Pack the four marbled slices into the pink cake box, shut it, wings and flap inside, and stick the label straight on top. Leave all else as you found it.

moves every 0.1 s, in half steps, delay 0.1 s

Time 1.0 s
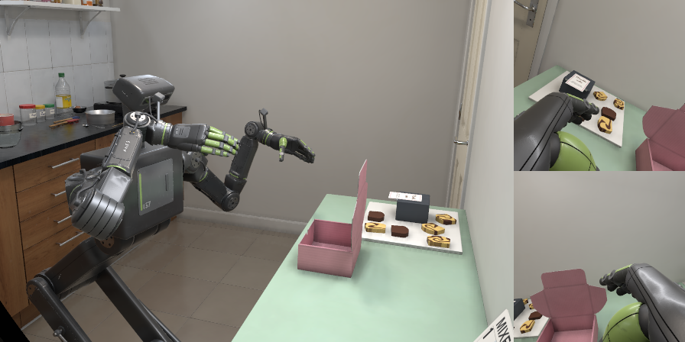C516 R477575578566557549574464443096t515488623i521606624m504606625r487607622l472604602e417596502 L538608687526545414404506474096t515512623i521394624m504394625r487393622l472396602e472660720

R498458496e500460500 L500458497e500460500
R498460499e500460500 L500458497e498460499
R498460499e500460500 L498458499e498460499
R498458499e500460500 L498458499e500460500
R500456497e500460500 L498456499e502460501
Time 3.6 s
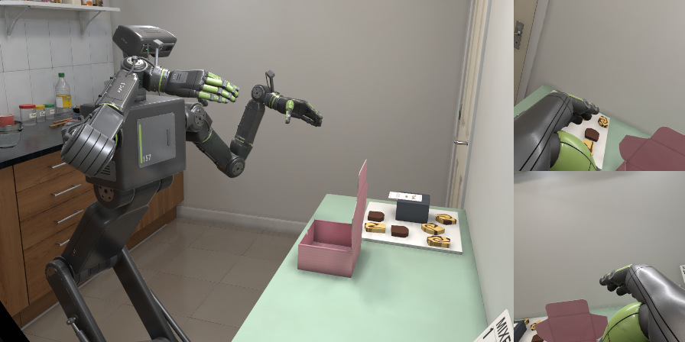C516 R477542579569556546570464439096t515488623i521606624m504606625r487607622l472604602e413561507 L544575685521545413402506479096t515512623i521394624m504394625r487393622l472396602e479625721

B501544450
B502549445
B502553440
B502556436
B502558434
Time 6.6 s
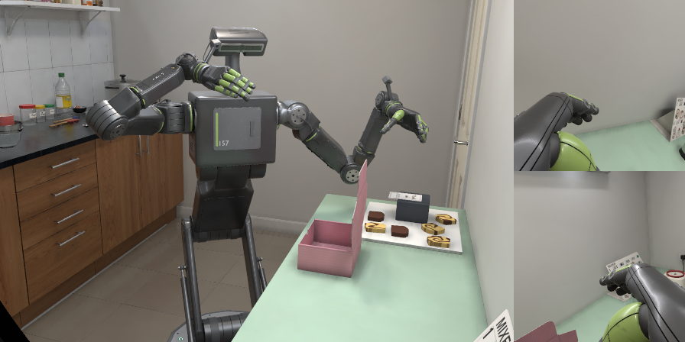C516 R495542602582556488512464408096t515488623i521606624m504606625r487607622l472604602e398561591 L615575636458545421413506550096t515512623i520394624m504403625r487398622l472397603e591625707

Lm502532458r503546448l507557463
Lm501511476l504530455
Lr501503482l500506469
Lm500501495l500500491
L499498502r500499496l501500496
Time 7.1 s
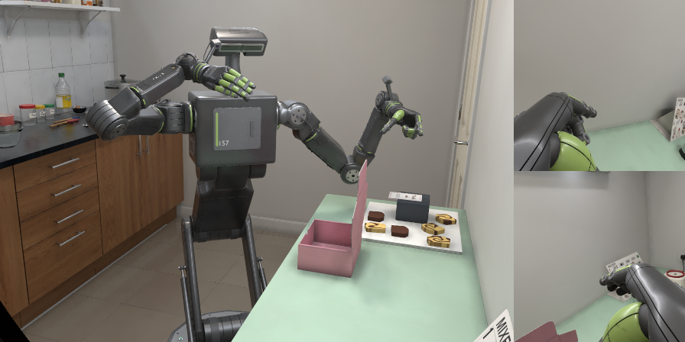C516 R495542602582556488512464408096t515488623i521606624m504606625r487607622l472604602e398561591 L616575636458545421413506550071t515512623i515396624m506456579r490461570l478461564e591625707

L505508503500508493500
L512524504500518483500r500500498
L522536503500526476500r500500499
L527546504501532471500t500497501i500503501
L528550505500536468500t500488501i500512501
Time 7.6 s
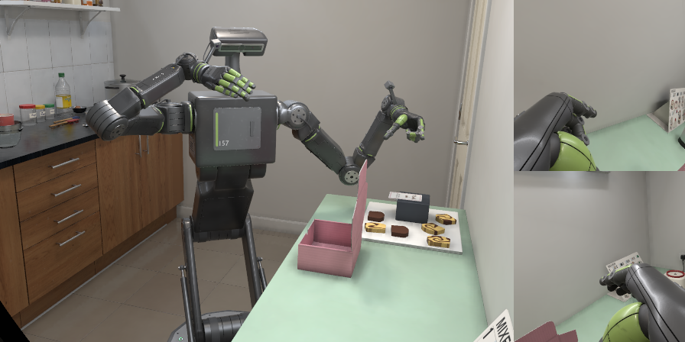C516 R495542602582556488512464408096t515488623i521606624m504606625r487607622l472604602e398561591 L618581637454550427421515560071t515512623i515396624m506456575r490460567l479461560e590626707

L528550505500536466500t500489501i500512501
L527548507500536466500t500489500i500510496
L527548507500536466500t500491495i500509489
L527548507500536466500t500491492i500505492
L527550507500534466500t500495493i500502494
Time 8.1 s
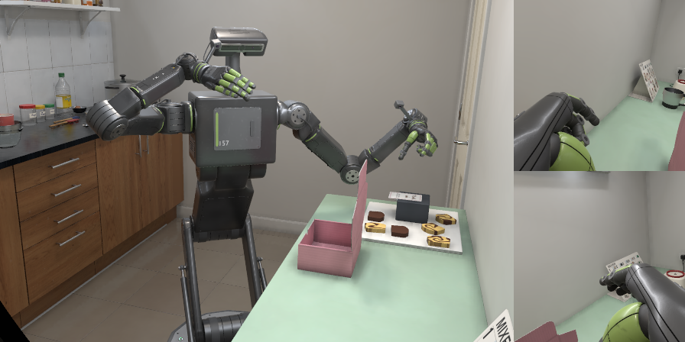C516 R495542602582556488512464408096t515488623i521606624m504606625r487607622l472604602e398562591 L627596639449566445454534582046t515496624i515414621m506456575r490460566l479461560e591625706

L528550505500534466500t500497494
L525550506501536467500t498500499
L525550506501536467500t499499498e527462507
L525550506500536466500t500500499e528458512
L524550507500536466500e525458506
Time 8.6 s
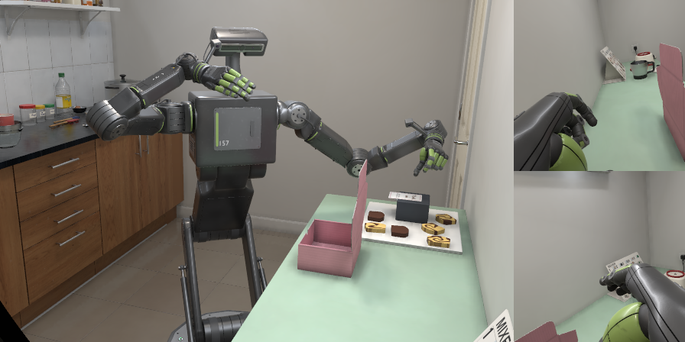C516 R495542602582556488512464408096t515488623i521606624m504606625r487607622l472604602e398562591 L635611641455581462497541591039t514490616i515416615m506456575r490460566l479461560e598617706

L524550507500536466500e525456503
L525550506501534464500e524458497
L525550506500534466500
L524550507500536466500
L523550509500536466500t500501502i499498504
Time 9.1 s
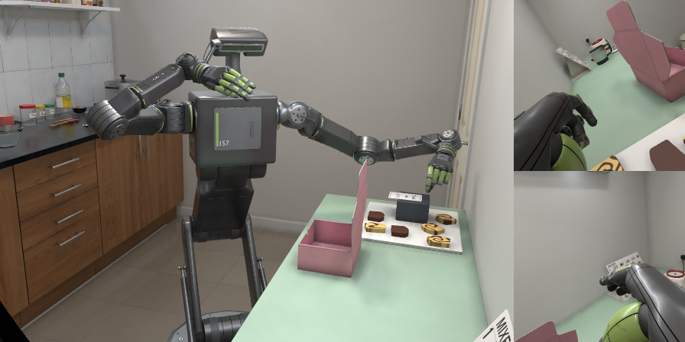C516 R495542602582556488512464408096t515488623i521606624m504606625r487607622l472604602e398562591 L643627644472593475540535585038t515490615i515416615m506456575r490460566l479461560e604606706

L525550510500536466500t500503504i500497505
L526550508500536466500
L524550507500536466500
L523550509500536466500
L519544508501532471500
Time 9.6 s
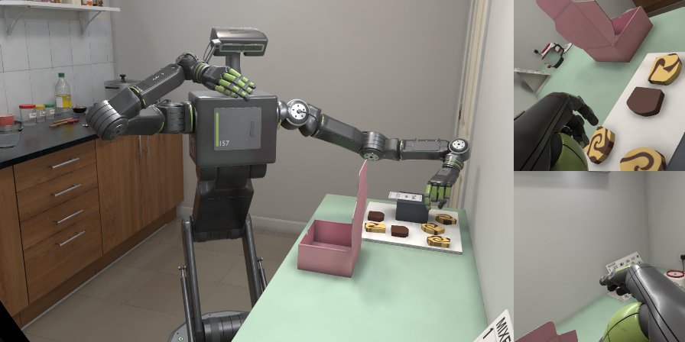C516 R495542602582556488512464408096t515488623i521606624m504606625r487607622l472604602e398562591 L651642646495598481575516564043t515493619i515413620m506456575r490460566l479461560e607600698

L514534508502524477500
L508518503500514486500
hold
hold
hold
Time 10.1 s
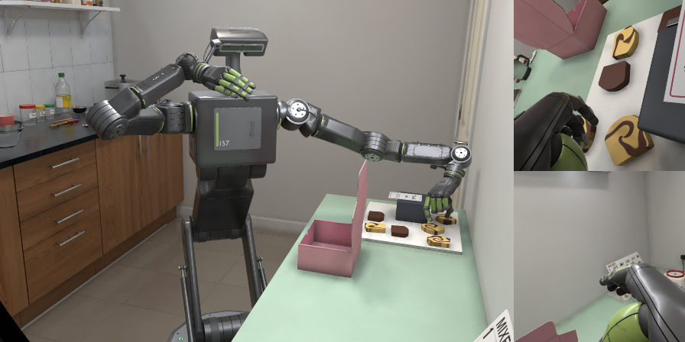C516 R495542602582556488512464408096t515488623i521606624m504606625r487607622l472604602e398562591 L655650647509598481587501549043t515493619i515413620m506456575r490460566l479461560e608600695

hold
L496496502
L495494504
hold
L496496502
hold
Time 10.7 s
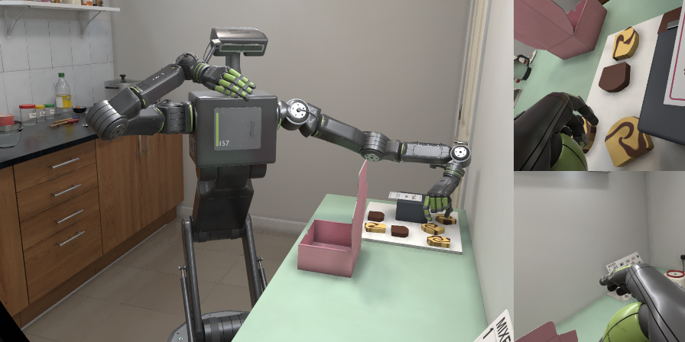C516 R495542602582556488512464408096t515488623i521606624m504606625r487607622l472604602e398562591 L655650647509598481587501549043t515493619i515413620m506456575r490460566l479461560e608600696

hold
L482516504500504500500
L471536509500508500500
L476542510498508499500
L488538504
L494530501
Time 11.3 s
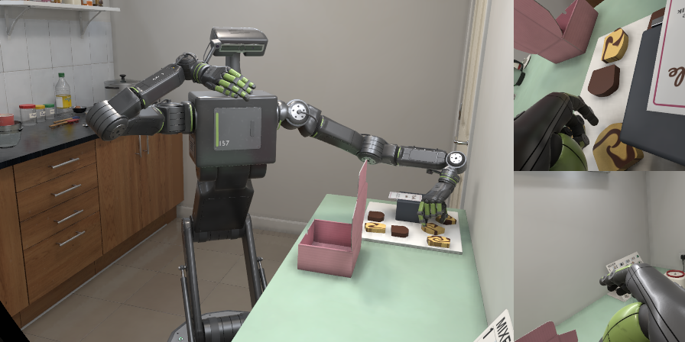C516 R495542602582556488512464408096t515488623i521606624m504606625r487607622l472604602e398562591 L651657649508598481589501545043t515493619i515413620m506456575r490460566l479461560e605605698

L497518500
L497506500
L496504502t500500501
hold
hold
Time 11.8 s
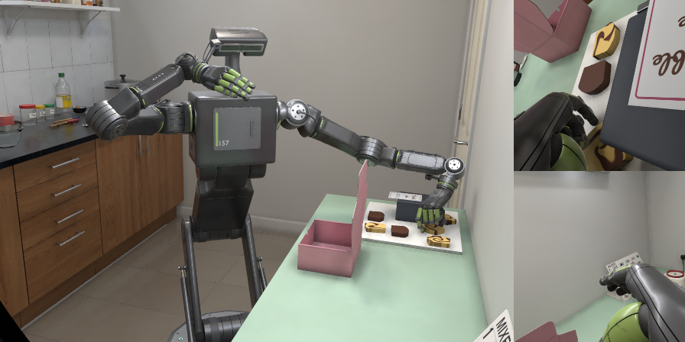C516 R495542602582556488512464408096t515488623i521606624m504606625r487607622l472604602e398562591 L651660648509598480589501545043t515493619i515413620m506456575r490460566l479461560e605606698

L498498503
L498492503t501498497i500505493
Lt501496492
L497496500t500496493i500504493
L497502500t500498498i500501500
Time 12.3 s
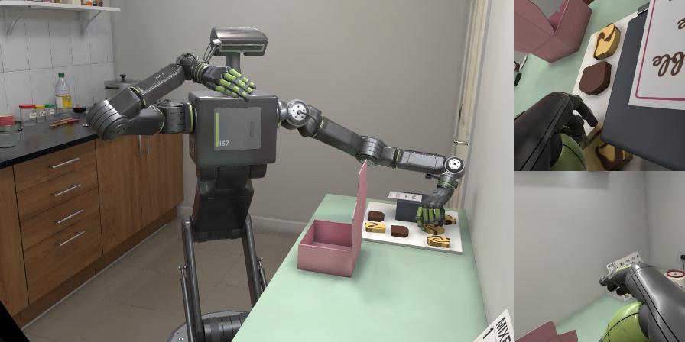C516 R496542602582557488512464408096t515488623i521606624m504606625r487607622l472604602e398562591 L651660649508598481589501545037t515489614i515418614m506456575r490460566l479461560e605606698

L497506500t500496501i500504499m500500498r500500498l500500498
L498506499t500499500i500501500m500500499r499500500l500500499
L498506499t500497499i500503499m500500499r500500499
L497504500t500494499i500505499m500500497r500500497l500499498
L497502500t501493499l501500497
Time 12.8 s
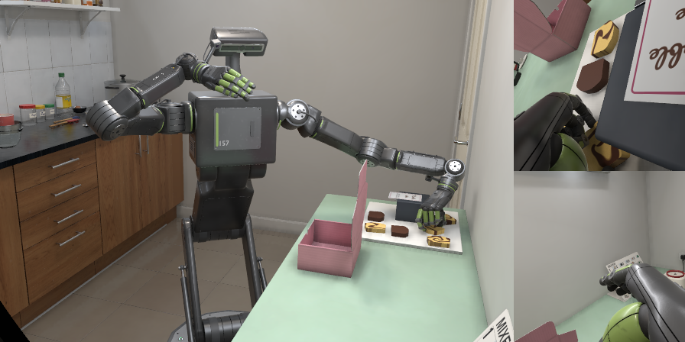C516 R495542602582556488512464408096t515488623i521606624m504606625r487607622l472604602e398562591 L651662648508598480589501545033t515487612i515421612m506456573r490460565l479461559e605606697

Lt501495499i501504498m500500497r500500497l501499497
Lm500500497r500500497l501499498
Lt500499499i500501499m500500497l500500498
Lt500500499i500499499m500500497r500500497l500500498
Lm500500497r500499497l500500498
Lt500499499i500501499m500500497l500499498
L499500502t500498499m500500497r500499498l500499498
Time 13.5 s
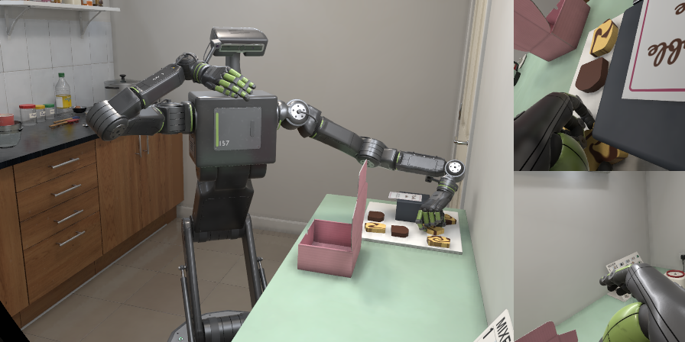C516 R495542602582556488512464408096t515488623i521606624m504606625r487607622l472604602e398562591 L651663648508598481589501545027t515482610i516425610m506456566r490460559l479460553e605606696

Lm500499498
L497500500t501495496i501504497m500499498r500499499l500499499
L497502500
Li501506497r499499499
Lt501499499i500502500m500500501r499499500
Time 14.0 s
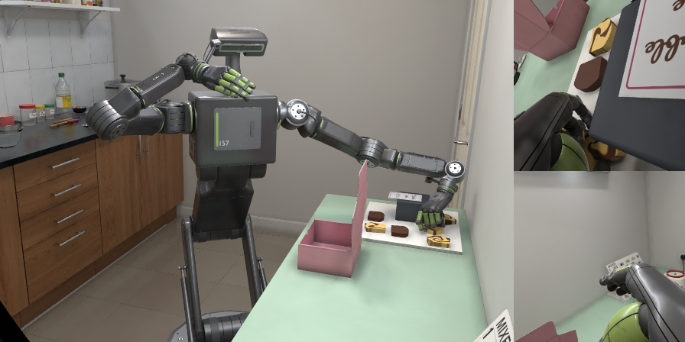C516 R495542602582556488512464408096t515488623i521606624m504606625r487607622l472604602e398562591 L651664648508598481589501545022t516478607i517428607m506455563r490458557l478458551e605606696

Lm500500503r500500501l501501501
Lt501499500i500501500m500501504r500500503l501501502
Li500501500m500501504r500501503l501501503
L497496500t500499500m500501503r500501503l500501503
L497490500m500500503r500501503l500501503
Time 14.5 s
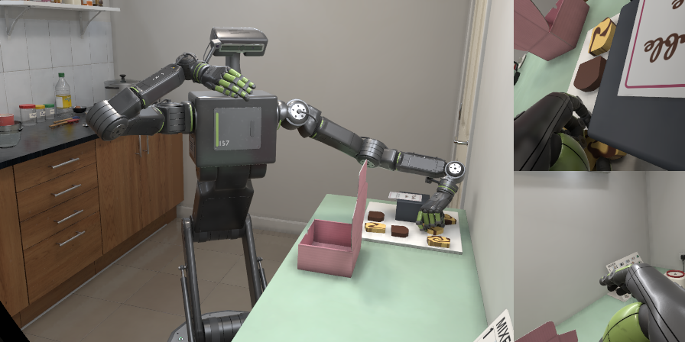C516 R495542602582556488512464408096t515488623i521606624m504606625r487607622l472604602e398562591 L651664648508598481589501545020t517478606i517429607m506456567r490459559l479459554e605606696

L494480501m500500503r500500503
L494466501m500500503l501500502
L496456502r500500502
L497448500m500500502l500500501
L496448502l500500501
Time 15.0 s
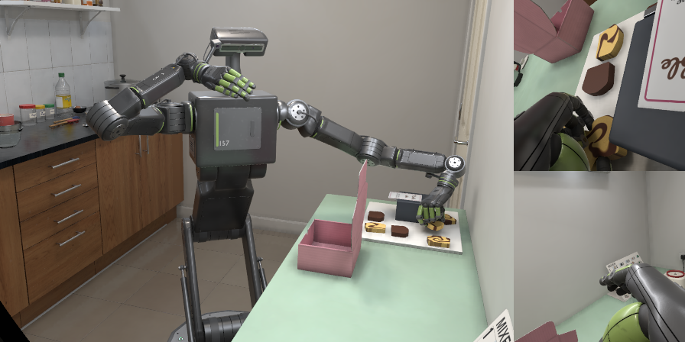C516 R495542602582556488512464408096t515488623i521606624m504606625r487607622l472604602e398562591 L651657648508598481589501545020t517477606i517429607m506456571r490459563l479460557e605605699

L498464503r500500501
hold
hold
L497498500
L493496500m500500501l500501501
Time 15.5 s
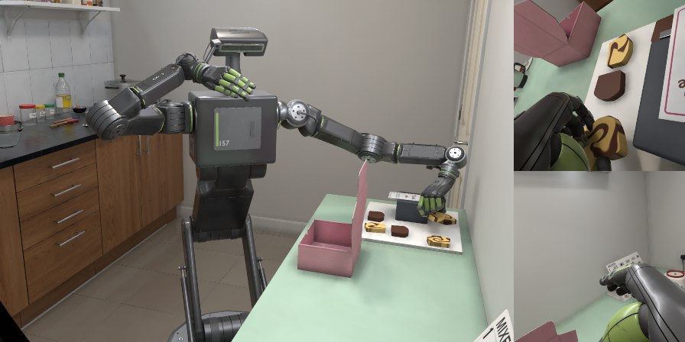C516 R495542602582556488512464408096t515488623i521606624m504606625r487607622l472604602e398562591 L651650648508598481589501545019t517477606i517429607m506456572r490459564l479460558e606603700

L467486501
L436476504
L409476504500498500500
L391478506e460540570
L381480509500496503500r500500501e454540568
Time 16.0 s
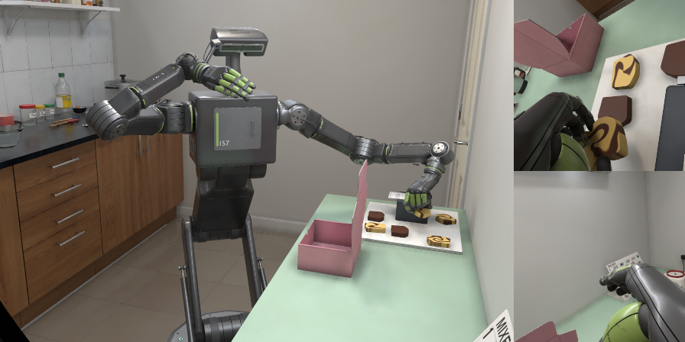C516 R495542602582556488512464408096t515488623i521606624m504606625r487607622l472604602e398562591 L636647648509598481589501546019t517477606i517429607m506456573r490459565l478461559e602609711

L378482509500494503500e456528569
L377484511499494502500e453528563
L376482513499494502500
L376478505500494503500
L380476496500494503500
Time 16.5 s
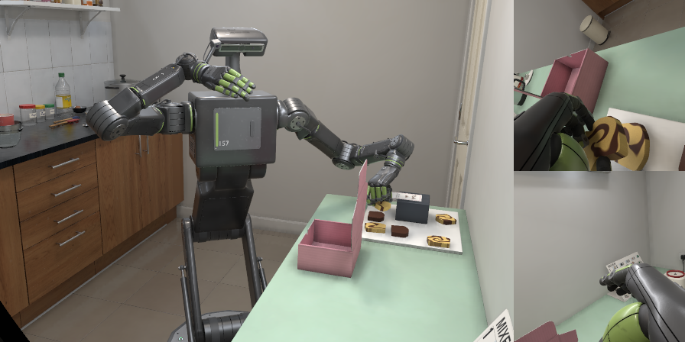C516 R495542602582556488512464408096t515488623i521606624m504606625r487607622l472604602e398562591 L603642651510598482586501551019t517477606i517429607m506456573r490459565l478461559e588618729

L389470473499492502500
L398466447499492502500
L415470423499490502500
L432480403500488500500
L443494394500486500500e553482408
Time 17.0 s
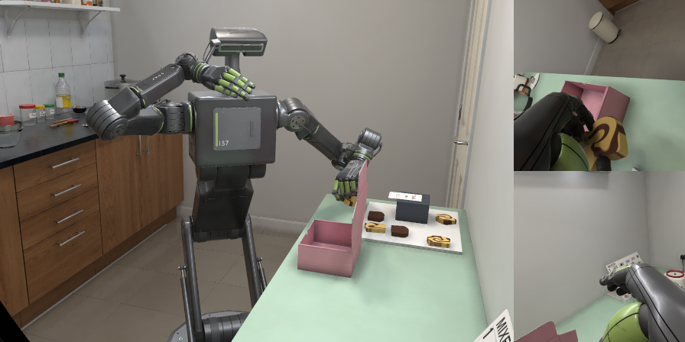C516 R495542602582556488512464408096t515488623i521606624m504606625r487607622l472604602e398561591 L576634638512598483581501559019t517477606i517429607m506456573r490459565l478461559e588620726

L447508391499486502500e533500398
L449526395499486502500e506524399
L448544400497486500500e481544403
L449558405497490500500e462552415
L452566412e453550425
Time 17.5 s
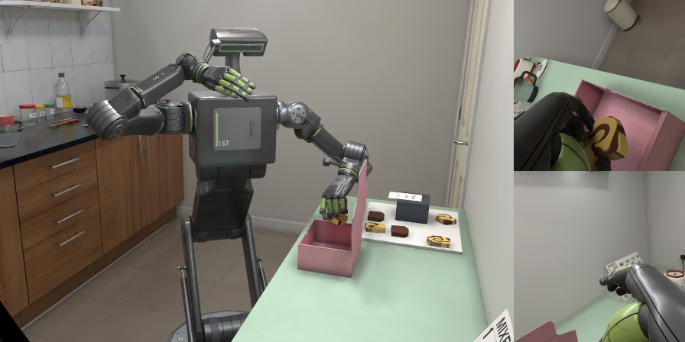C516 R495542602582557488512464408096t515488623i521606624m504606625r487607622l472604602e398561591 L560643607513598485572501569019t517477606i517429607m506456573r490459565l478461559e592625695

L462564419
L475560428498506499500
L487550452
L496542478497504498500
L501538496
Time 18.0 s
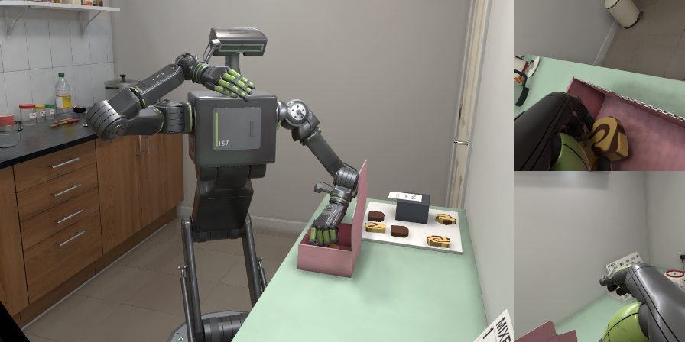C516 R495542602582556488512464407096t515488623i521606624m504606625r487607622l472604602e398561591 L554658592513598485574501567019t517477606i517429607m506456573r490459565l478461559e584632683

L502536501
L500524500t500502503i500498503
Lt499507507i499493508
Lt498513511i498486511m500500501
Lt497513509i499490507l501500501
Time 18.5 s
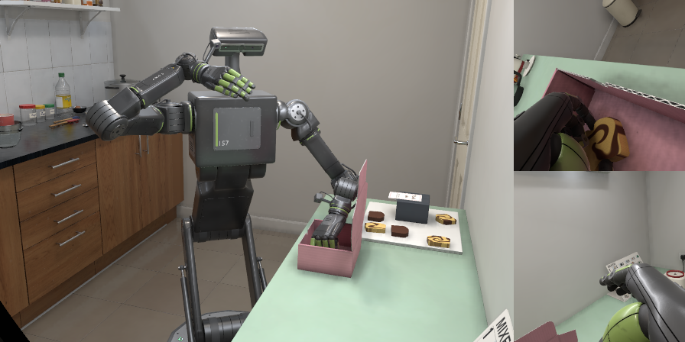C516 R495542602582556488512464408096t515488623i521606624m504606625r487607622l472604602e398561591 L554664591513598483575501567027t516482611i516424614m506456573r490459565l478461559e582633684

L500500503t499509506i500491505
Lt500508503i500496502
Lt498509502
hold
L505508503t498510501
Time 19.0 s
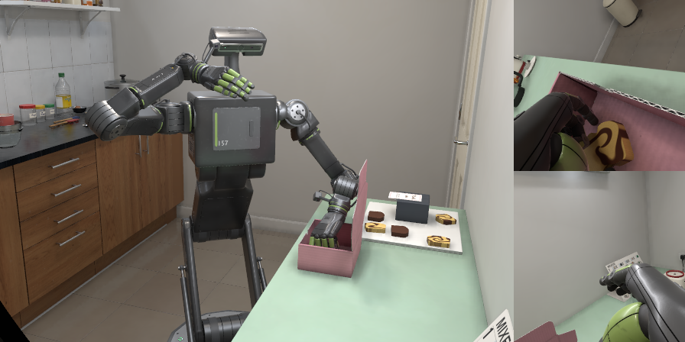C516 R495542602582556488512464408096t515488623i521606624m504606625r487607622l472604602e398561591 L554663591513598483574501567038t514488618i515413620m506456574r490459566l479461560e583633684

L505504503t499510501
L504502505t501508500
L502500504t503505500i500501500
L499498504t503502499
L499496504t503500500
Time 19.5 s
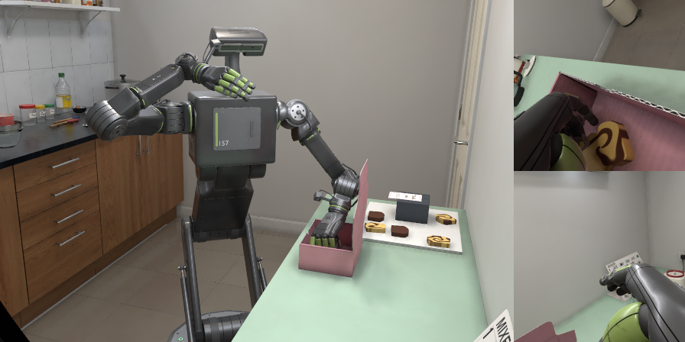C516 R495542602582556488512464408096t515488623i521606624m504606625r487607622l472604602e398561591 L554663591513598484574501567047t513497619i515413620m506456574r490459566l479461560e583633684

L500494503t503499500
L499494502t501497501
Lt499496500
Lt499497500
hold
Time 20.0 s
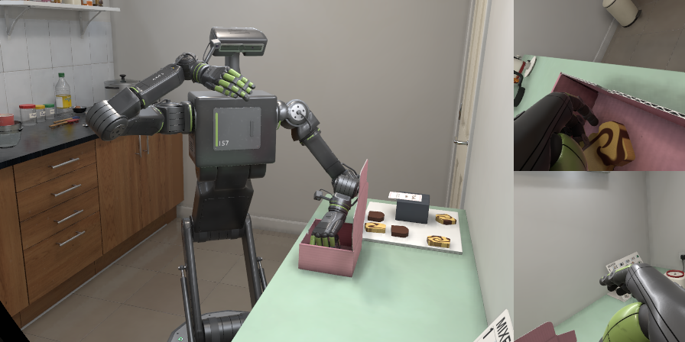C516 R495542602582556488512464408096t515488623i521606624m504606625r487607622l472604602e398561591 L554662592513598483574501567044t515494619i515414620m506456574r490459566l479461560e583633684

hold
hold
L502500501
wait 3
L500468514500496500500t500503504i500496505
L504436532502492501500t495505505
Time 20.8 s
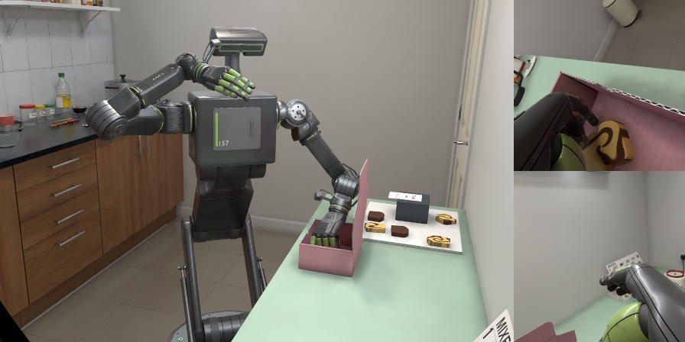C516 R495542602582556488512464408096t515488623i521606624m504606625r487607622l472604602e398561591 L554662591513598483574501567043t515493619i515414620m506456574r490459566l479461560e583633684

L515418552502488501500t499505504i500495503
L526410567502484501500e534474541
L534414580502484501500t503501501e535468554
L538422588502484501500e538460568
L542432593502484501500e532456584
